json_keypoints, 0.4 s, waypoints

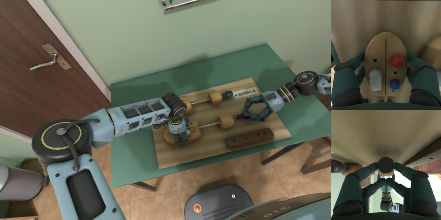R 415 -196 57, 6 82 -57, -100 8 0, 27, tips 19 -21 131, 19 22 131, -19 7 126, -19 -7 126. L 437 103 38, 0 0 -100, 100 -8 0, 78, tips 19 47 132, 19 -48 132, -19 -51 131, -19 51 131. Base. Camera 166 136 677, 53 -1 -85, -27 -95 -15
{"right": {"points": [407.4, -294.4, 125.5, 438.5, -198.2, 56.6, 391.4, -194.6, 56.5], "thumb": [18.9, -21.1, 130.6], "index": [18.6, 22.3, 130.8], "middle": [-18.6, 6.8, 126.3], "ring": [-18.6, -6.9, 126.2]}, "left": {"points": [436.4, 102.2, 158.1, 485.8, 99.0, 38.2, 387.6, 106.5, 38.0], "thumb": [18.7, 47.0, 131.8], "index": [18.6, -47.6, 131.9], "middle": [-18.6, -50.6, 131.4], "ring": [-18.6, 50.6, 131.4]}, "base": [0.0, 0.0, 0.000]}

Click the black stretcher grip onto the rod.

{"right": {"points": [408.0, -285.8, 123.8, 431.7, -189.2, 54.8, 399.5, -186.7, 54.8], "thumb": [18.9, -9.7, 127.0], "index": [18.6, 4.5, 124.9], "middle": [-18.6, 5.0, 125.4], "ring": [-18.6, -4.6, 125.1]}, "left": {"points": [436.4, 102.4, 158.2, 478.3, 99.5, 38.2, 394.9, 105.8, 38.1], "thumb": [18.6, 32.2, 132.2], "index": [18.6, -25.5, 131.0], "middle": [-18.6, -23.3, 131.0], "ring": [-18.6, 23.5, 131.1]}, "base": [-0.1, -0.2, 0.000]}
